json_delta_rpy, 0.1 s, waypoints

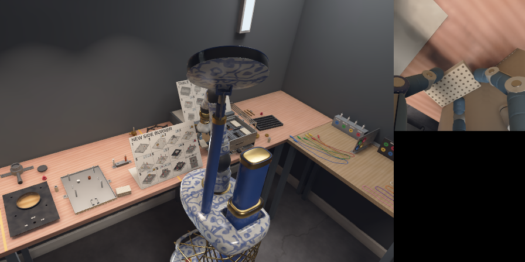R 390 -132 76, 0 0 -100, 24 -97 0, 47, tips 0 -33 146, 26 16 146, -27 15 147. Base. Camera -814 814 1202, 66 -49 -57, -55 -83 8

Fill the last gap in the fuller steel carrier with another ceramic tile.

{"arm": {"position": {"x": -3.5, "y": -9.4, "z": 52.8}, "rotation": {"roll": -0.3, "pitch": 0.1, "yaw": -0.6}, "grip": 0.24, "thumb": {"thumb_x": 0.0, "thumb_y": 8.9, "thumb_z": -2.6}, "index": {"index_x": -10.4, "index_y": -6.3, "index_z": -3.5}, "middle": {"middle_x": 10.5, "middle_y": -6.6, "middle_z": -3.4}}, "base": {"forward": 0.0, "left": -0.1, "turn_left": 0.0}}
